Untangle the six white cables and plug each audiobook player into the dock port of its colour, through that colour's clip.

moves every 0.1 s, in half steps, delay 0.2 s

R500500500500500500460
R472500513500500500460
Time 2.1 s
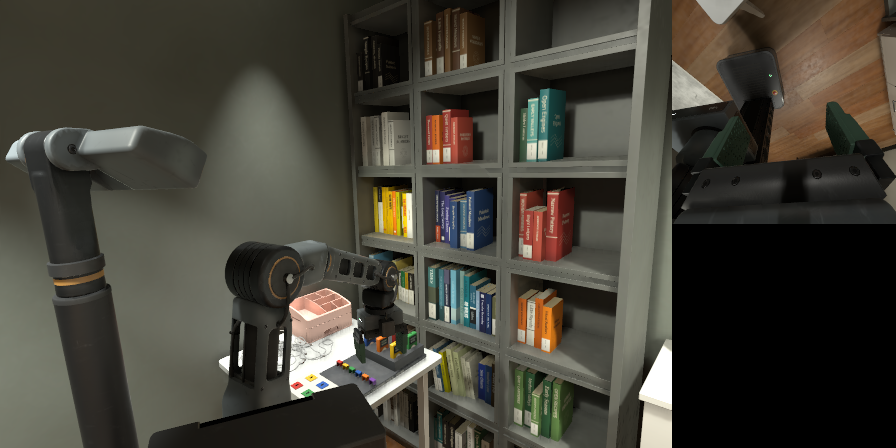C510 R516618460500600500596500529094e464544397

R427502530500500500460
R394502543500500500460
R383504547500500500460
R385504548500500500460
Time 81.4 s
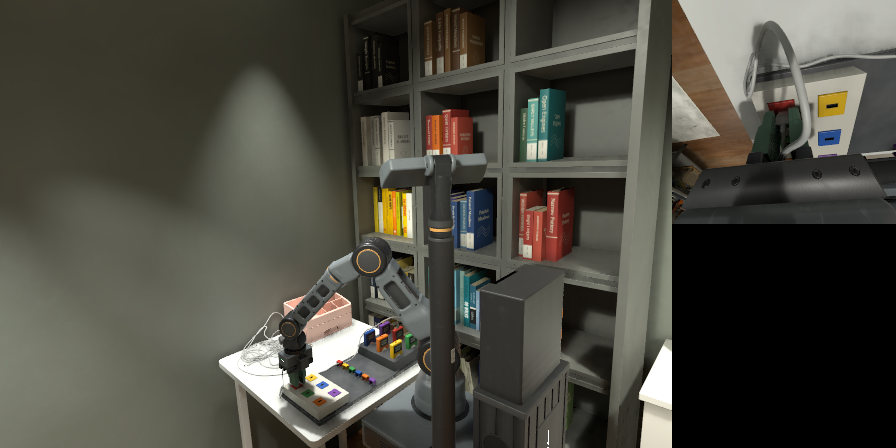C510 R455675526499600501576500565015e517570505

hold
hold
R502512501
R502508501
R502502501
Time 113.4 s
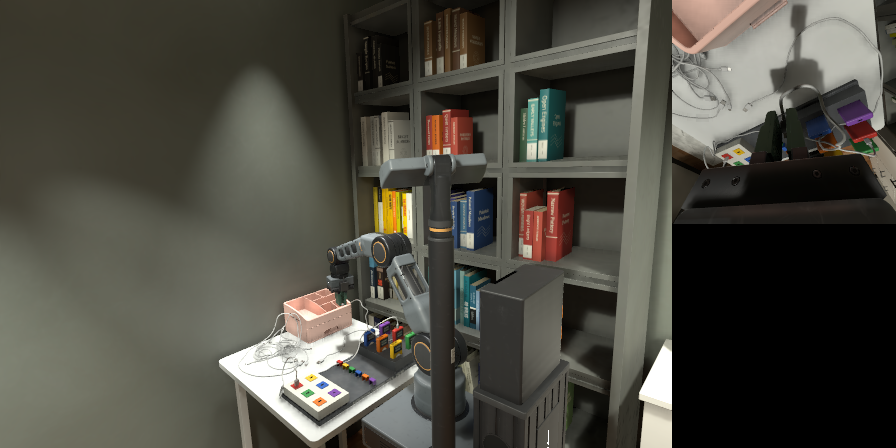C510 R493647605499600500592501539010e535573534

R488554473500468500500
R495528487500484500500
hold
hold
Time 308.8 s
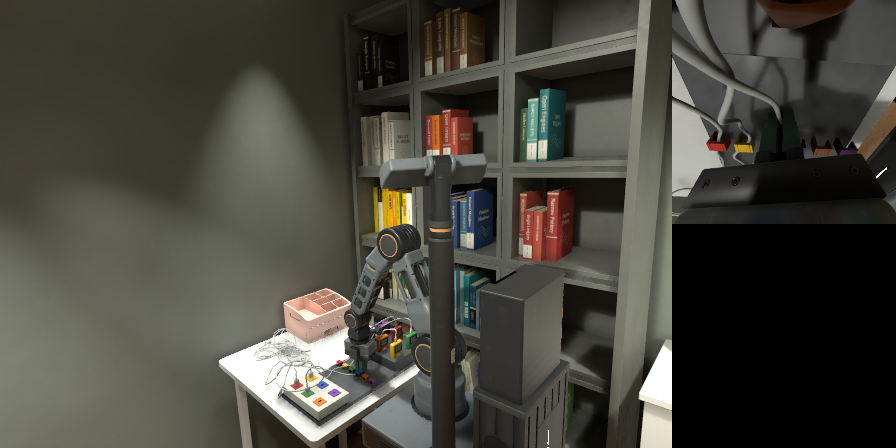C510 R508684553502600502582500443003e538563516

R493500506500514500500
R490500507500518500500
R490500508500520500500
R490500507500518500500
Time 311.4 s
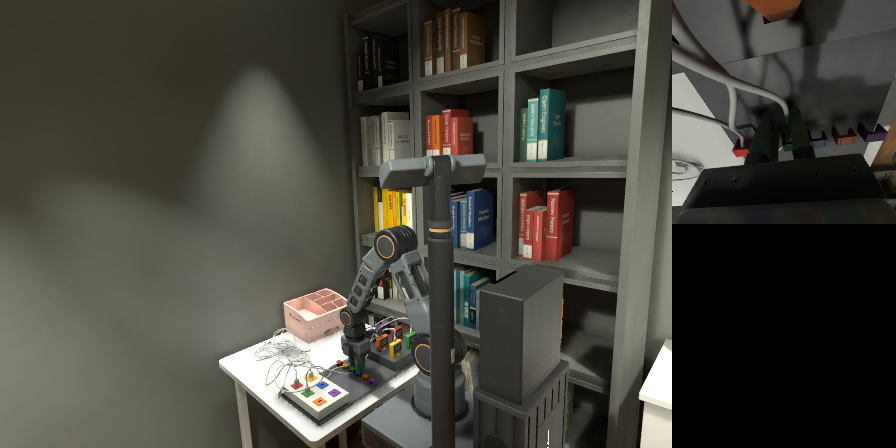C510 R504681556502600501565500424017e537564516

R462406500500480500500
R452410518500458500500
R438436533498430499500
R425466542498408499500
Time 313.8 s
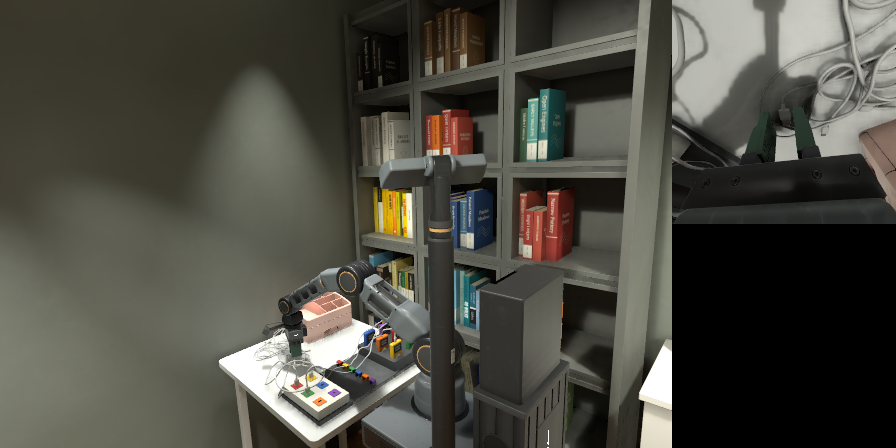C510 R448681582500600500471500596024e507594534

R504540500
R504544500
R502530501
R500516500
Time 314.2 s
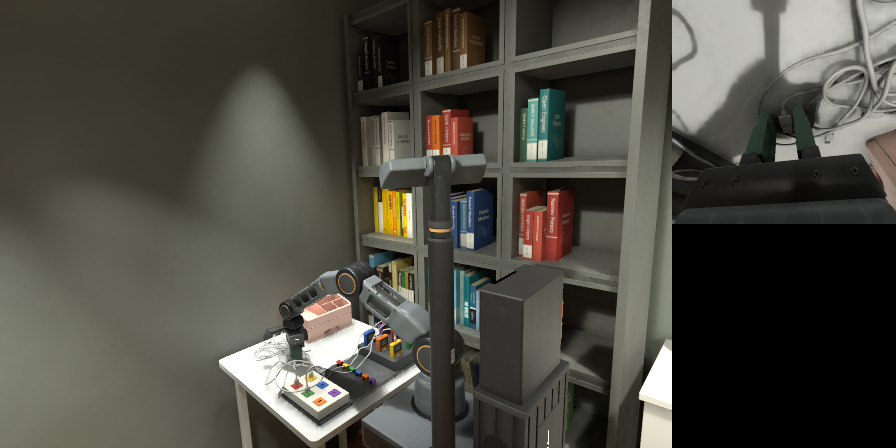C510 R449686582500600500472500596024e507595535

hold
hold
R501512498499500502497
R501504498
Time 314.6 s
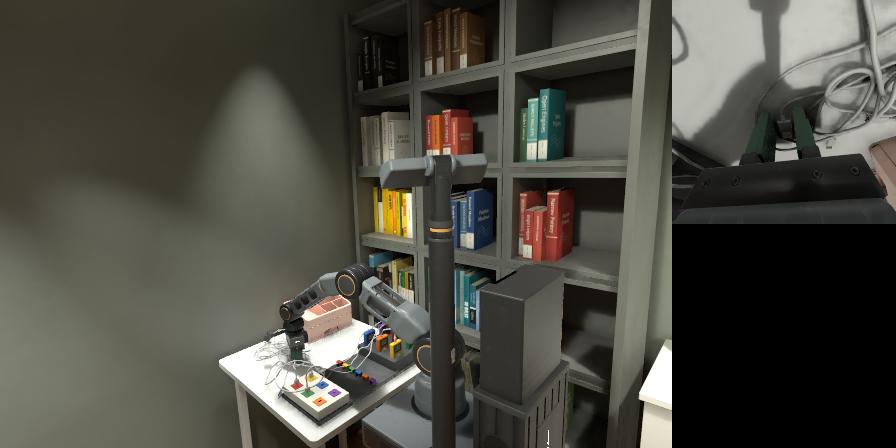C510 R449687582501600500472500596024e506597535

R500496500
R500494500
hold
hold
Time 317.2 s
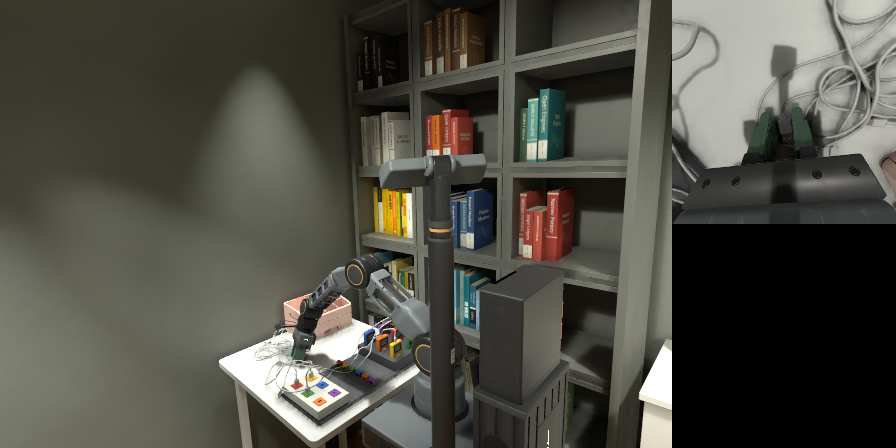C510 R448686582464593490472500596021e514590538

hold
hold
R500500500500500500479
hold
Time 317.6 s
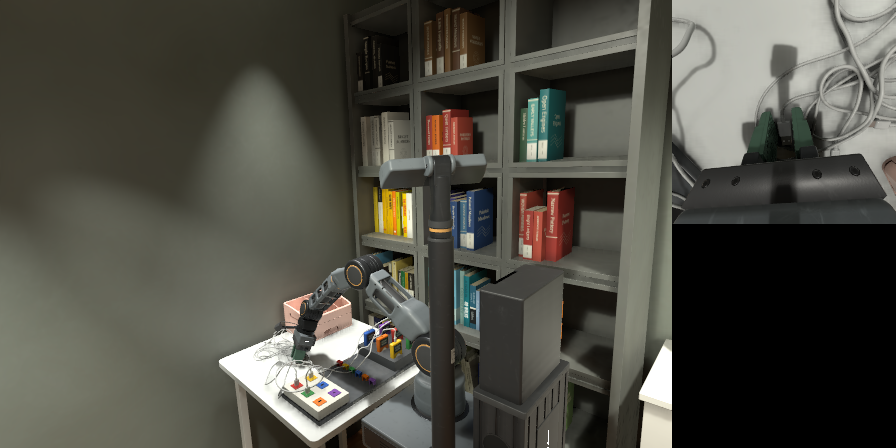C510 R448687582464593490472500596021e514591538

hold
hold
hold
hold
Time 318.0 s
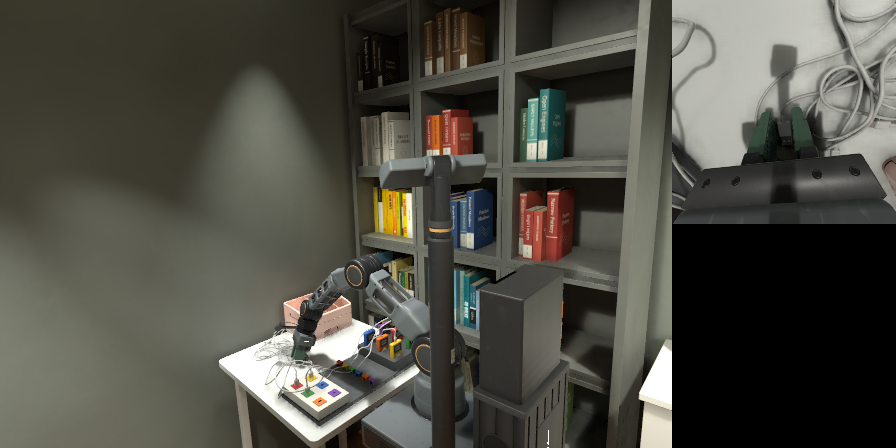C510 R448687582464593490472500596021e514591538

hold
hold
R500468500501500494500
R499434502503500488500
R498412504505500485500
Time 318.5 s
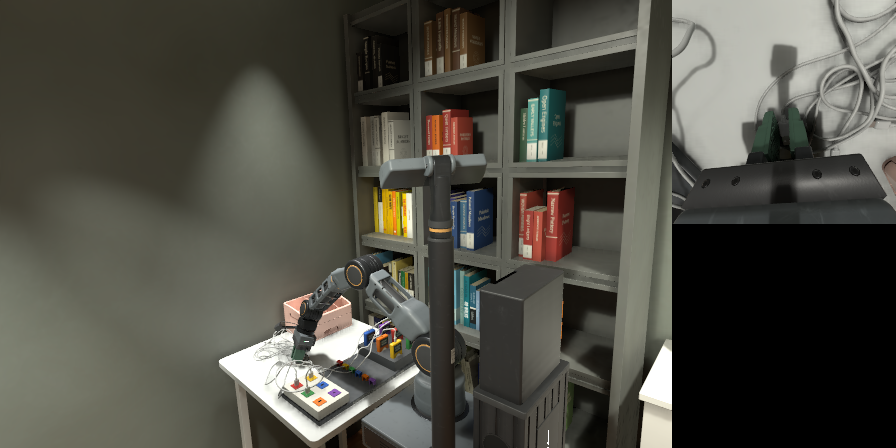C510 R448687582464593490472500596015e514591538

R498416504506500483500
R498418504504500482500
R498416504504500482500
R498416504505500485500
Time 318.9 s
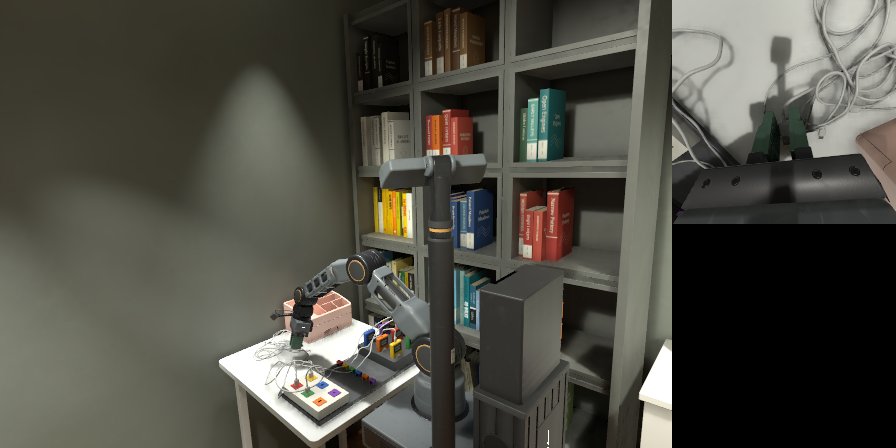C510 R448672583474596492472500596015e515585534

R498416504505500485500
R499416506505500485500
R497418505505500485500
R496418505507500490500
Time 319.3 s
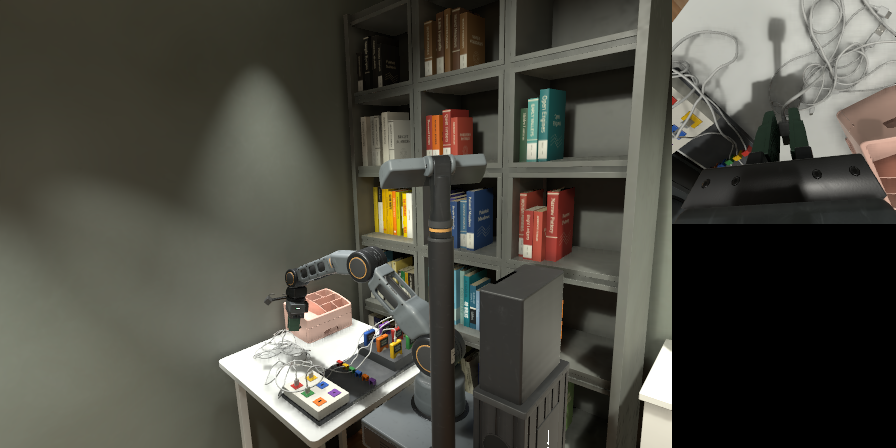C510 R448654583485599496472500596015e516582531

R496418505509500495500
R495416506513500501500
R494418508514500504500
R492416507514500509500
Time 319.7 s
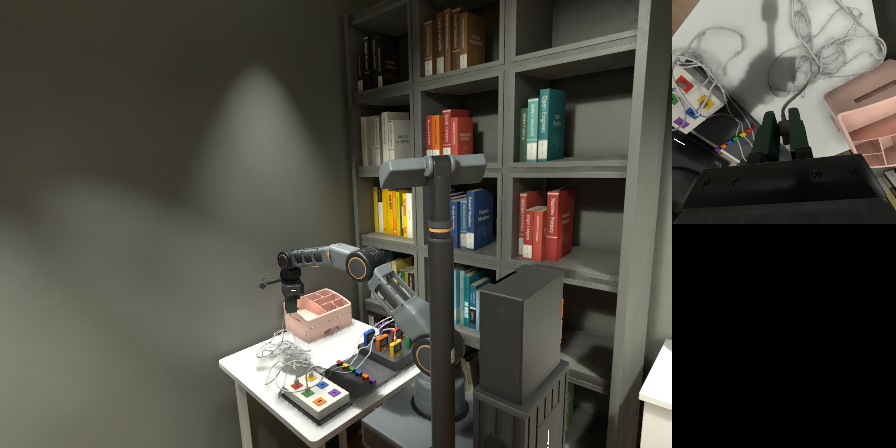C510 R447637584493600501472497596015e515582529

R490418507514500513500
R491424505513500515500
R493434506511500514500
R496454505507500508500
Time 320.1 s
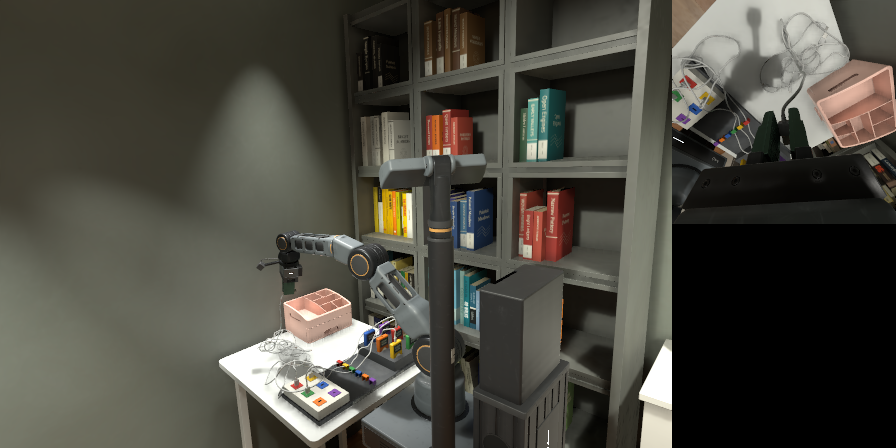C510 R446619586487599511473486595015e517579527

R497474503
R497492501502500501500
hold
hold
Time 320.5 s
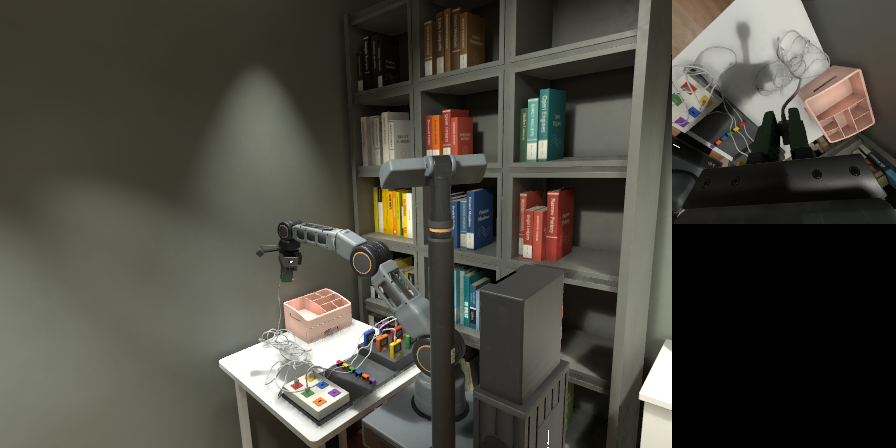C510 R444609587481597516474479594015e518577526

hold
R500500500
hold
R500492500502498501500
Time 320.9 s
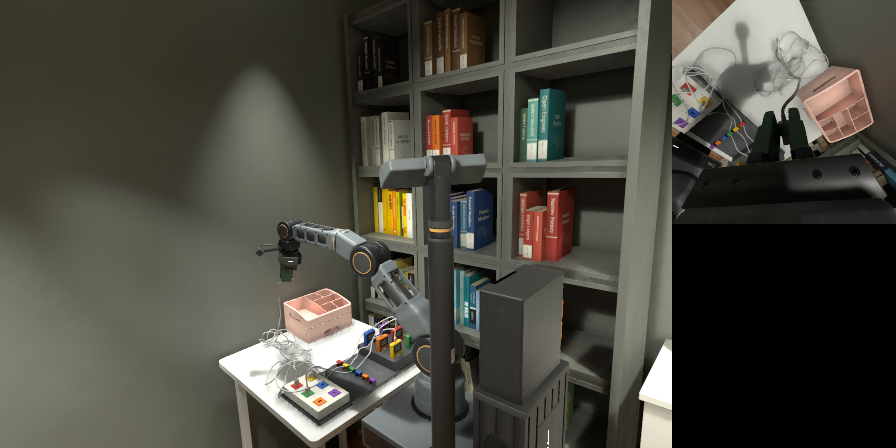C510 R444609587481597517474479594015e518577525

R494462504506492505500
R489430506515484509500
R488414508520480514500
R486412507522480515500
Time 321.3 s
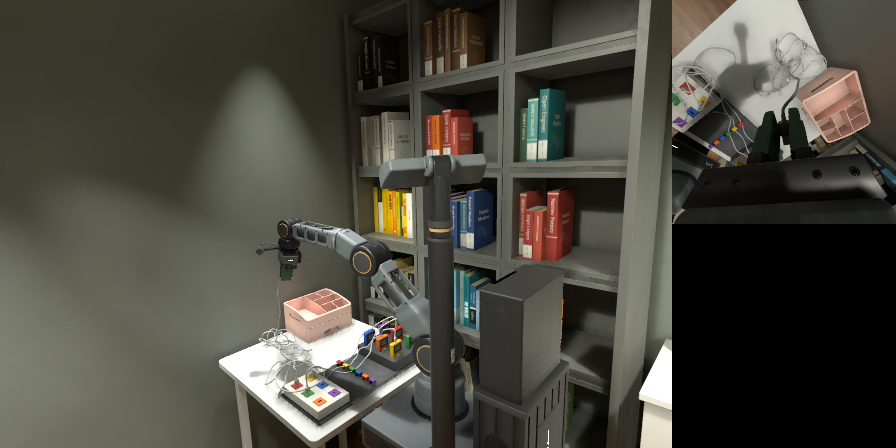C510 R444604587478596519471475592015e518577525

R485412508525480518500
R482412509528482520500
R485410508534482522500
R484410510536482523500
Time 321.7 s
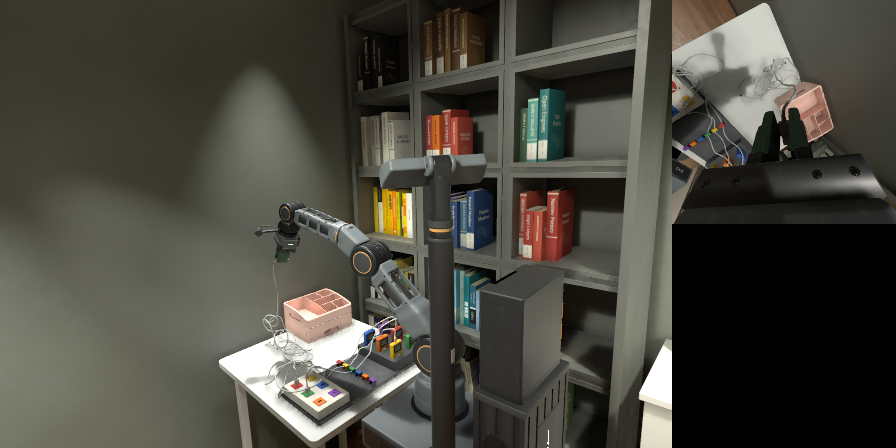C510 R440586589463588530462456582015e519576524

R484410510537484524500
R482410509537486524500
R482410509539486525500
R482408509542486524500
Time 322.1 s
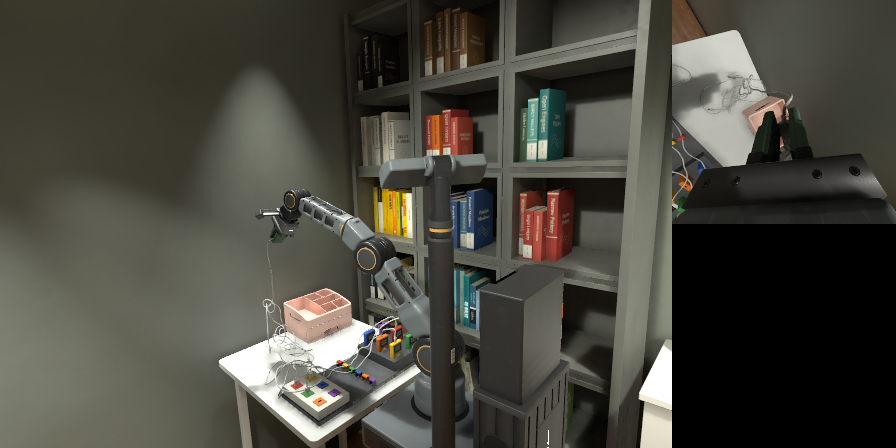C510 R438569590448573543462434565015e522573522

R482408509544488525500
R481408509545490527500
R483414508545492527500
R486428507542492524500
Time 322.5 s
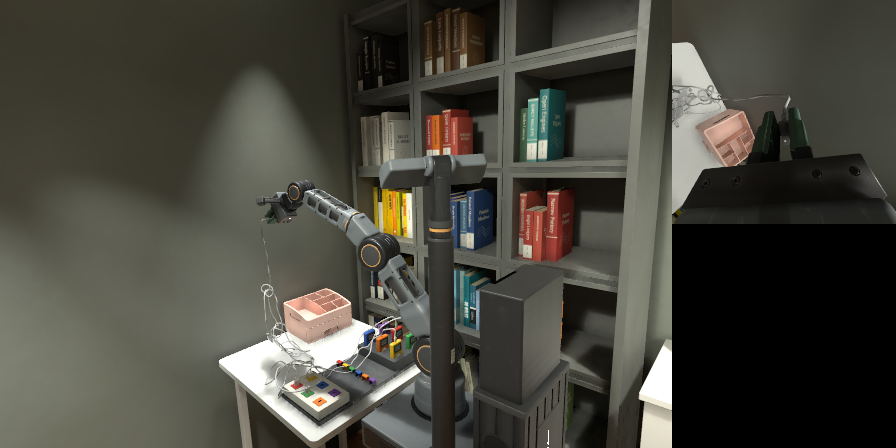C510 R433548592431545557472411535015e525570519

R492450503526496514500
R495474502
R497490501
hold
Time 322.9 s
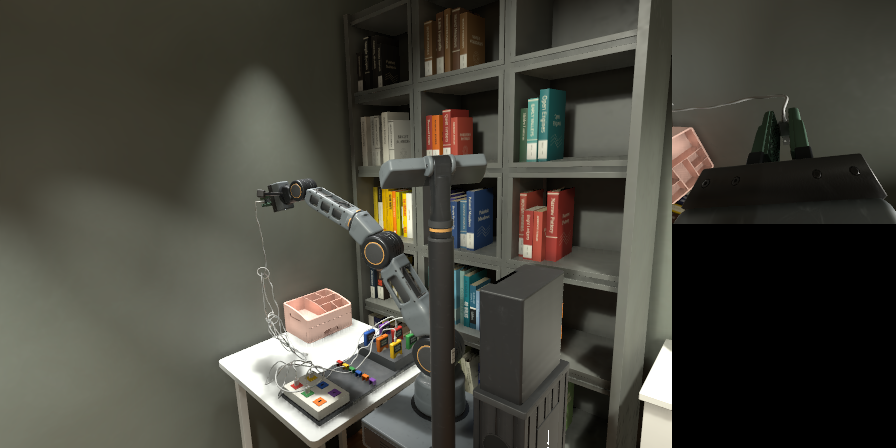C510 R431536593424521561483402513015e526569518

hold
hold
hold
hold
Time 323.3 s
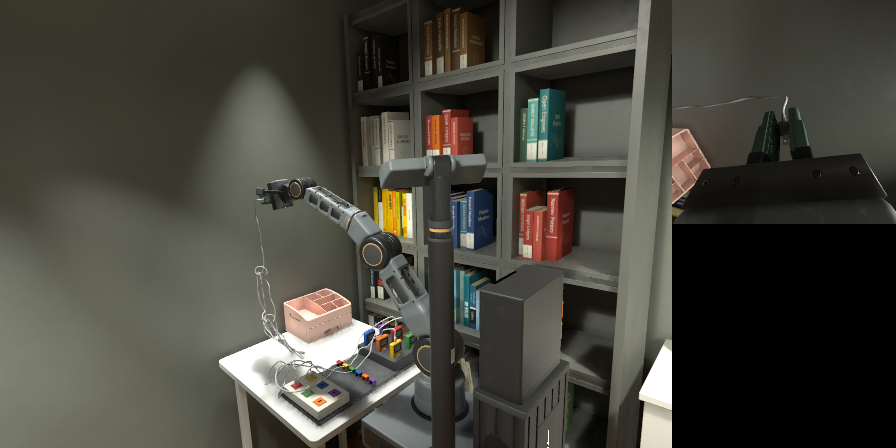C510 R431535593424521561484402513015e525569518

hold
hold
hold
hold
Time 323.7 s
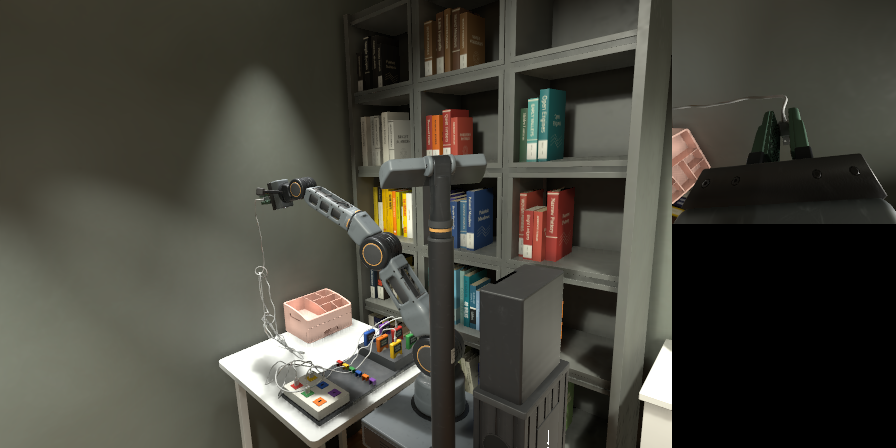C510 R431535593424521561484402513015e525569518

hold
hold
hold
hold
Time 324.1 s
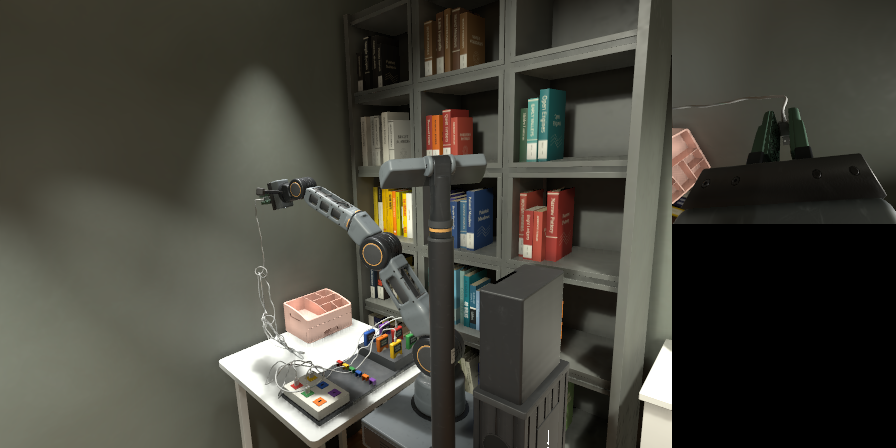C510 R431535593424521561484402513015e525569518

hold
hold
hold
hold
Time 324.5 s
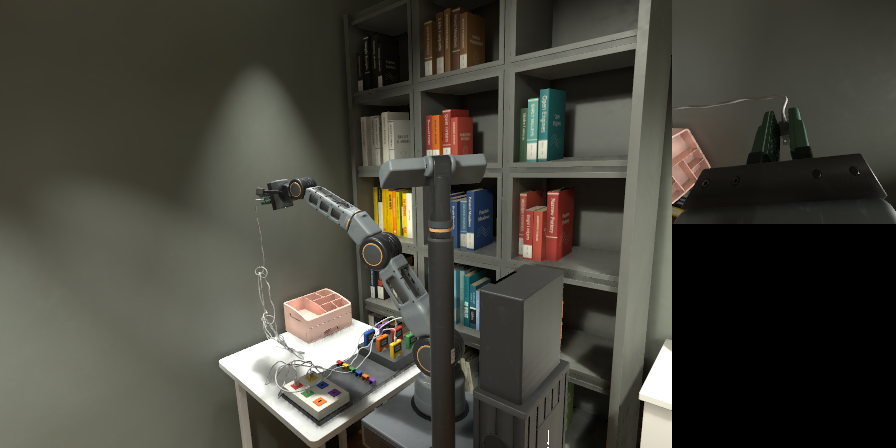C510 R431535593424521561484402513015e525569518

hold
hold
hold
hold
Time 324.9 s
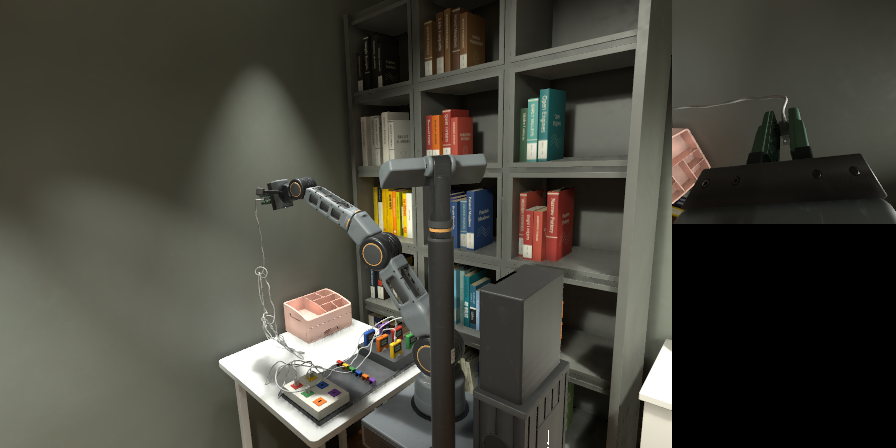C510 R431535593424521561484402513015e525569518

hold
R515542492473504487500
R528586482447510476500
R536606479436516472500
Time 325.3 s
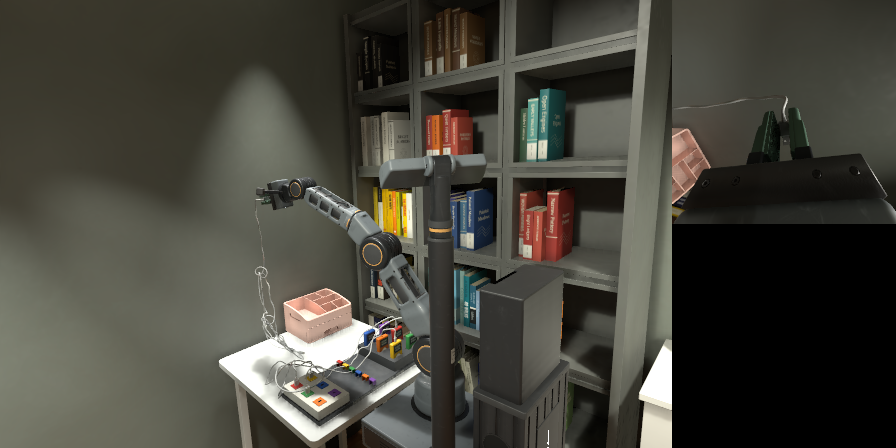C510 R431535593424521561484402513015e525569518

R537608482437520473500
R540608485443522476500
R543606489447524477500
R545602494452528480500
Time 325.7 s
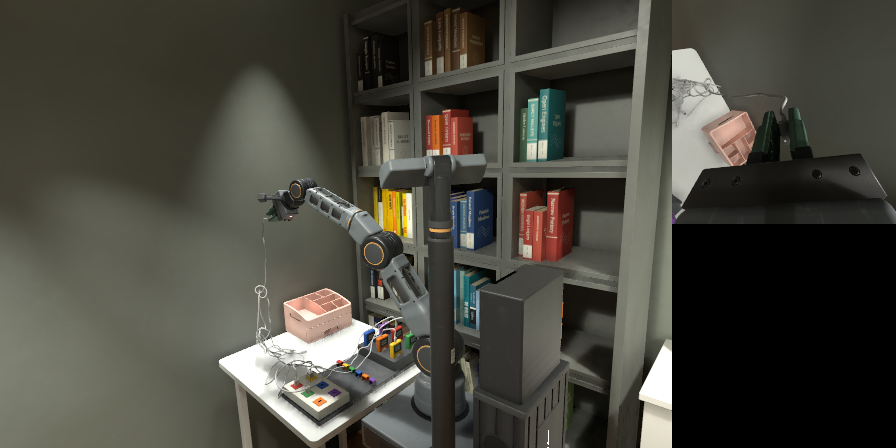C510 R437554590436556553471419551015e526569518

R545600499454532481500
R547598500457536482500
R549596503461536484500
R549594503466538487500
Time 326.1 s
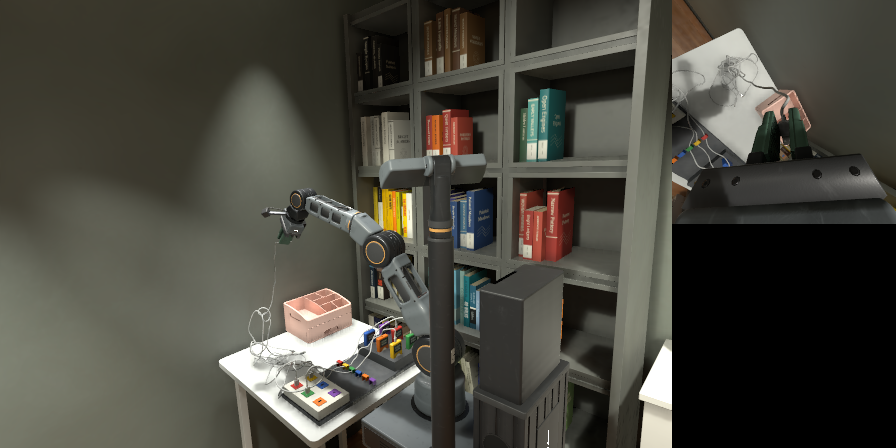C510 R446575589455581539475447581015e528568518

R551594504468538488500
R548594505472540489500
R547594508476540491500
R544592509478540490500
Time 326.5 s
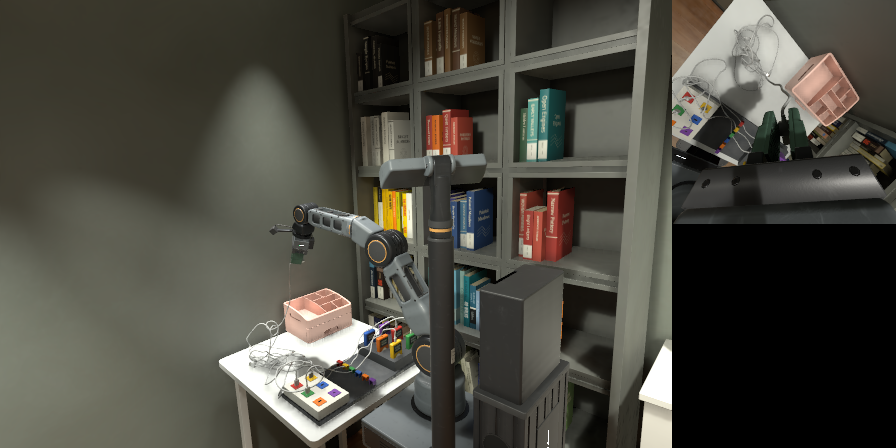C510 R456595589473593526495472596015e530568519

R544592509478540490500
R542594509478542490500
R542596509478542490500
R539594511481542489500
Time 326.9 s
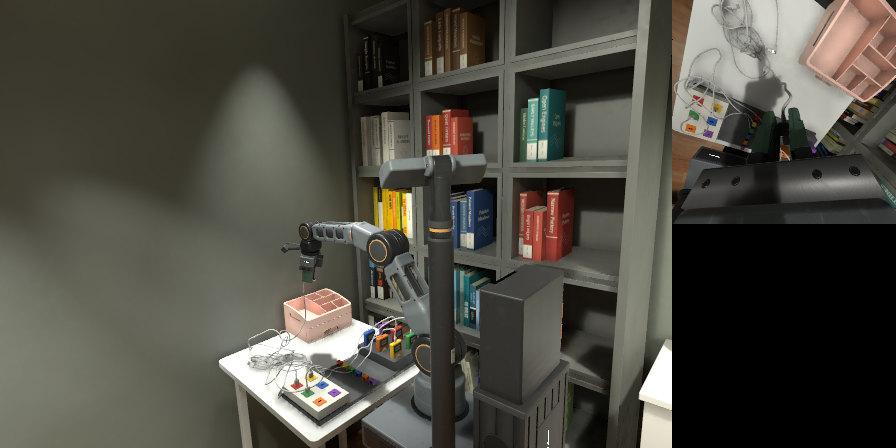C510 R466615591486598516522488597015e531568522

R538594513483542490500
R535594514486542491500
R535592514492542494500
R533588515497540497500
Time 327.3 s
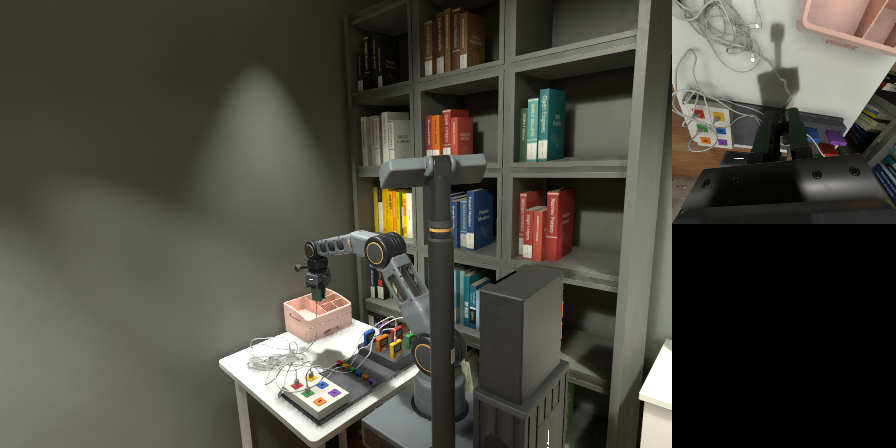C510 R474635594497600504550498587015e529572527

R529578513498538499500
R517552510500524500500
R508526506
hold
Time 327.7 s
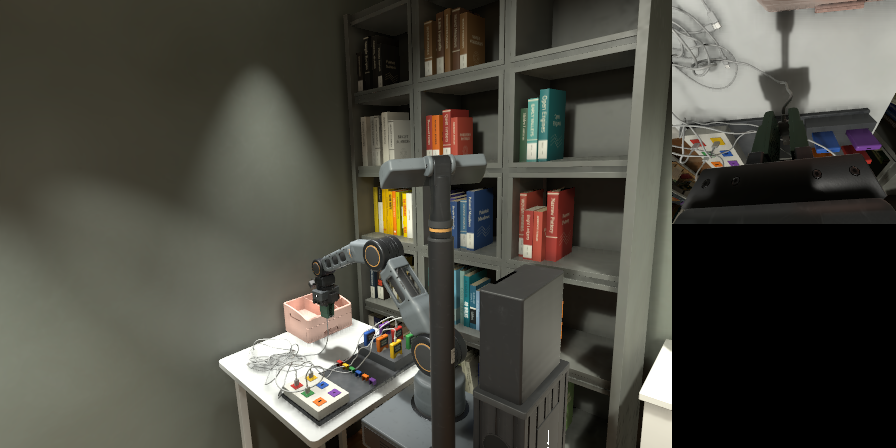C510 R481653597500600500573500568015e529575532

hold
hold
hold
hold
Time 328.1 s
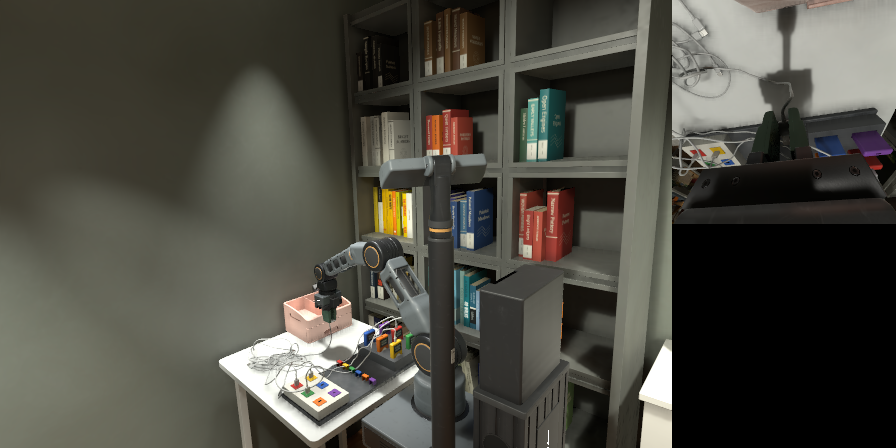C510 R482657597500600500576500565015e528576533

hold
hold
hold
hold
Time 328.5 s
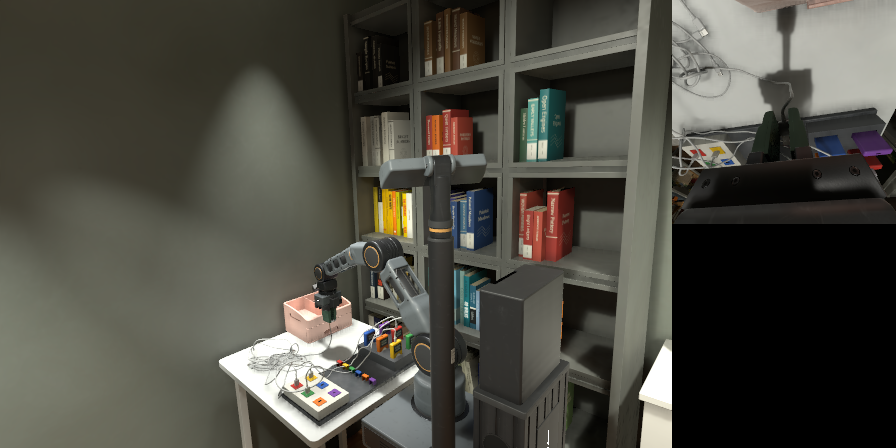C510 R482657597500600500576500566015e528576533

hold
hold
R489532506
R475564511
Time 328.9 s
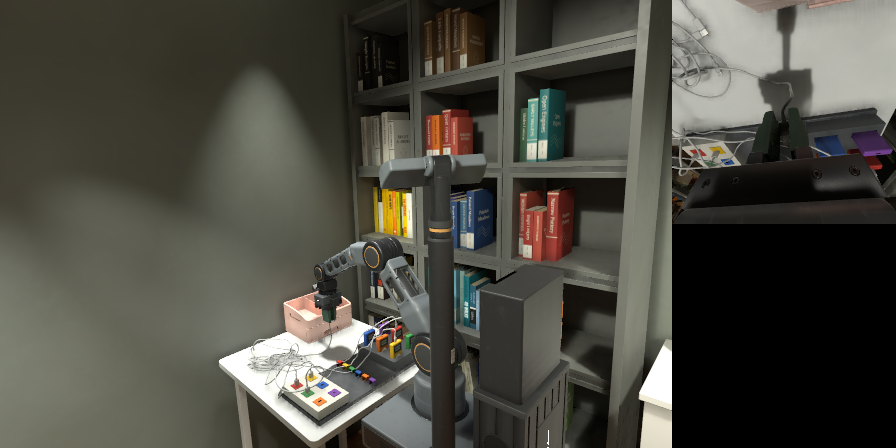C510 R482657597500600500576500566015e528576533

R467582513
R472576509
R484568497
R498560481
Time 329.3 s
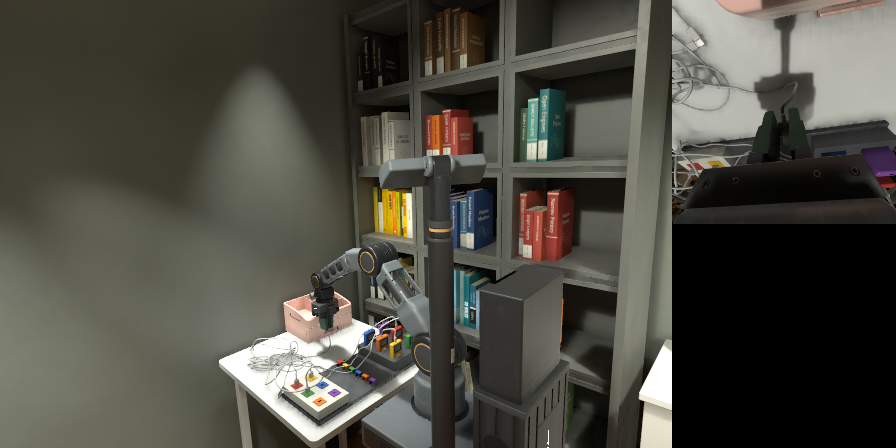C510 R478667599501600500576500565015e524582538

R513550462
R522540453
R516522466
R507508485
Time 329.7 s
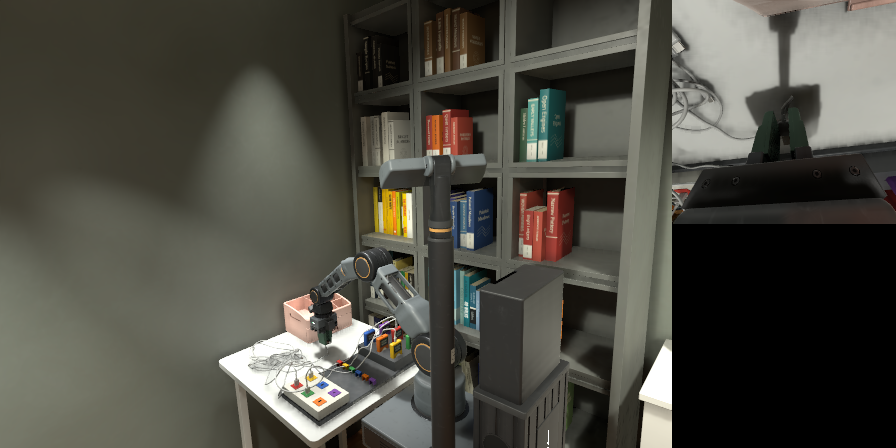C510 R477680596500600500576500566015e521585539

hold
hold
R529512465
R554520435
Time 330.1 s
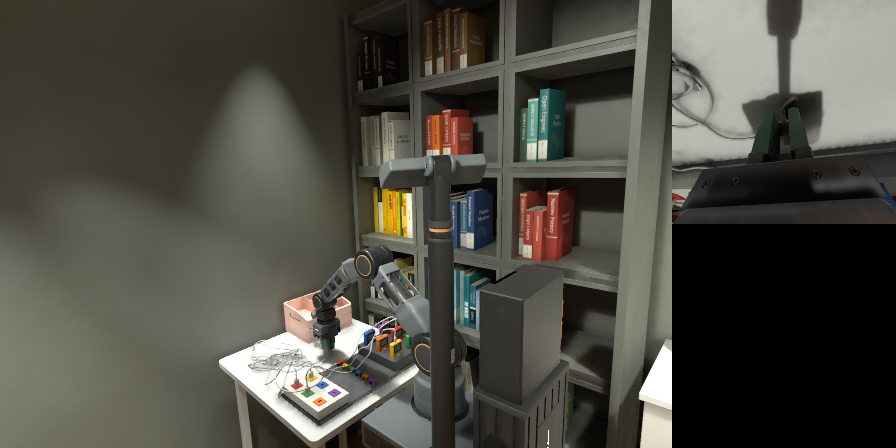C510 R479683591500600500576500566015e522583538

R547514447
R518506480
hold
R500500500
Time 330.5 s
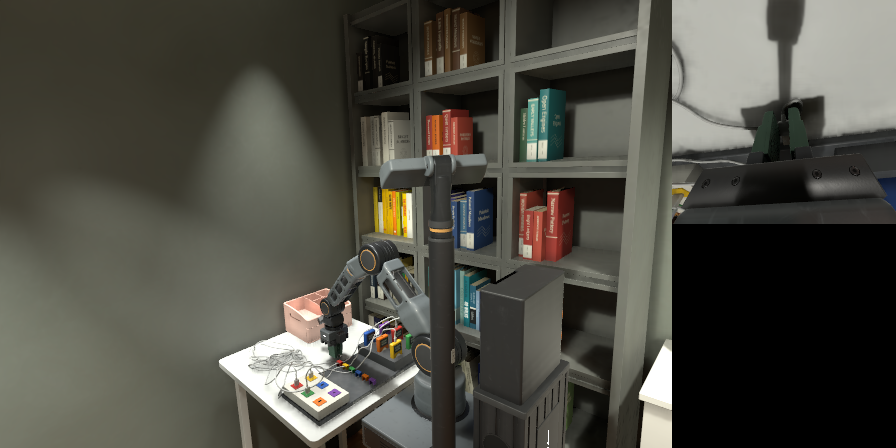C510 R486685583500600501576500566015e525578534

R500500500500500500508
R500506500
R500514500
R500518500
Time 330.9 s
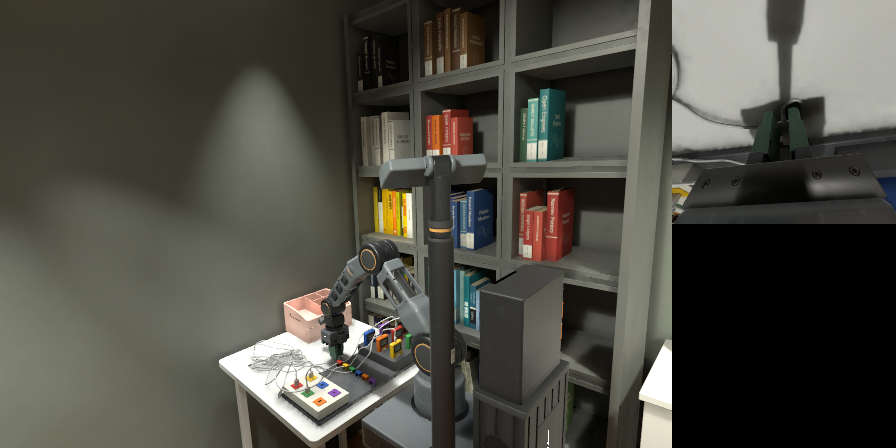C510 R486686582500600500576500566015e525578534

R500518500
hold
hold
hold
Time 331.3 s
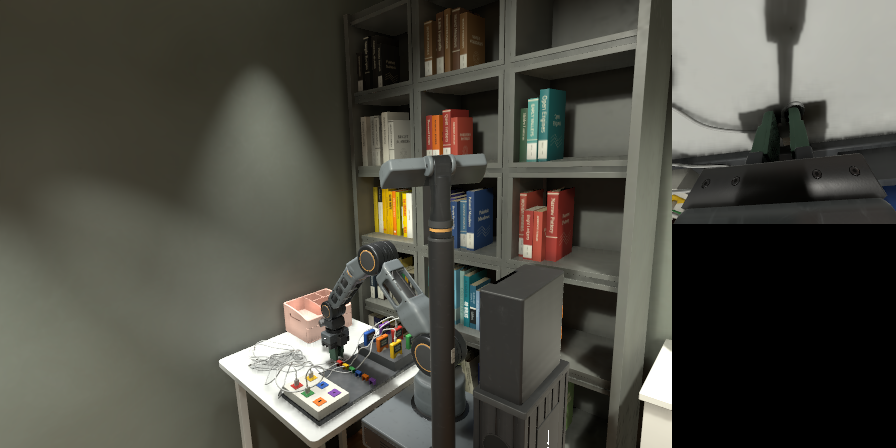C510 R486688582500600500576500566015e525579535

R500512500500500500509
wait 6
R500508500500500500508
R500504500
hold
hold
hold
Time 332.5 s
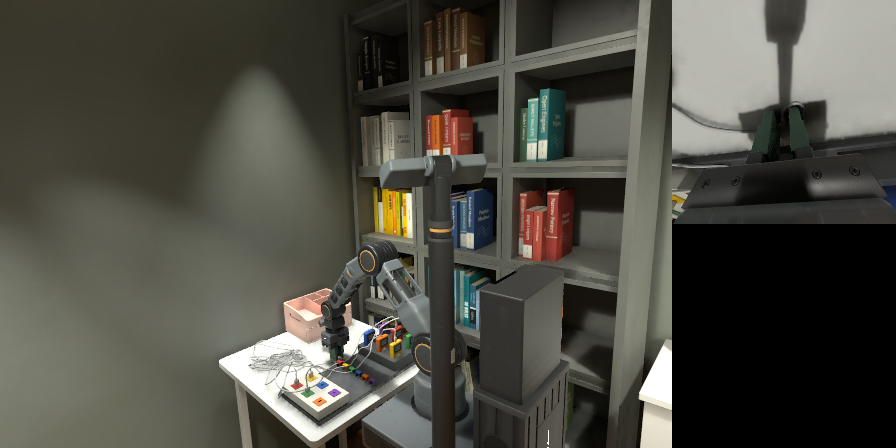C510 R486688582500600500575499566015e525579534

hold
R503496497514500513500
R505490494529500527500
R509486491538500533500
R509484491535500529500
R509490491520500518500
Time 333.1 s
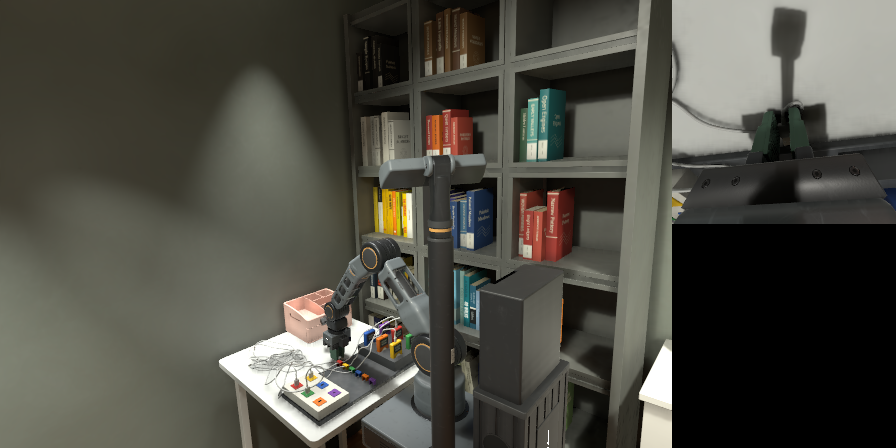C510 R487687582491599510576500566015e527575531

R510496489508500506500
R509496491502500501500
R510494489498500499500
R511492485494500495500
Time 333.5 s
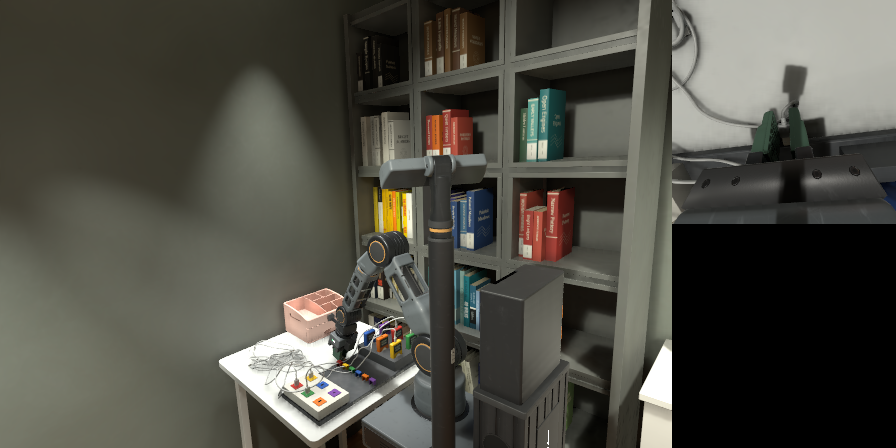C510 R489685580477594526576500565015e532570526

R511492485487500490500
R512492484483500485500
R514494484480500482500
R514496484478500481500
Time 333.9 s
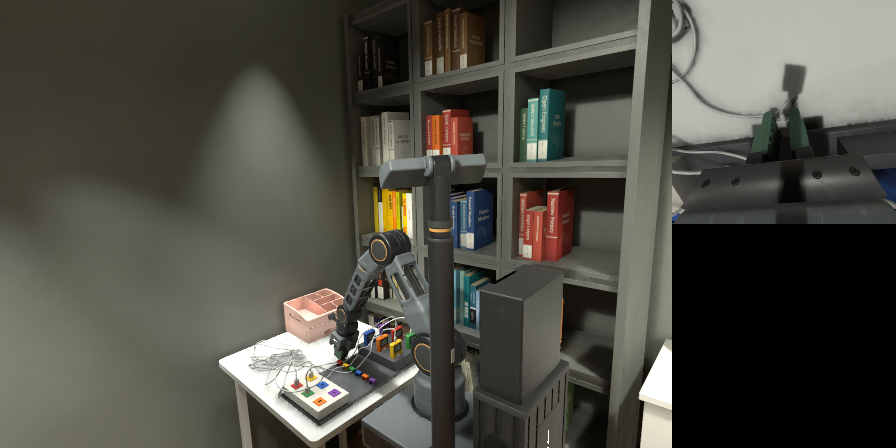C510 R490683578480595523576500565016e533569525

R510498487476500480500
R510498489478500481500
R509498491481500484500
R506500492489500490500
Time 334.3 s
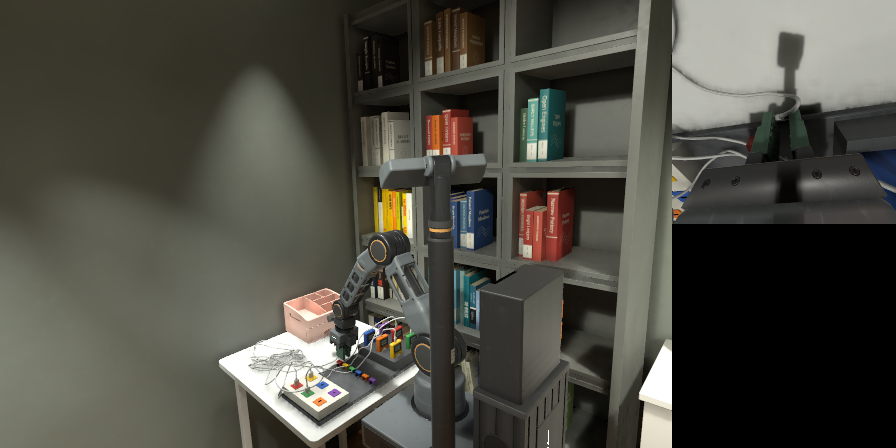C510 R493682575492599509576500565016e532570526

R505502494
hold
hold
hold
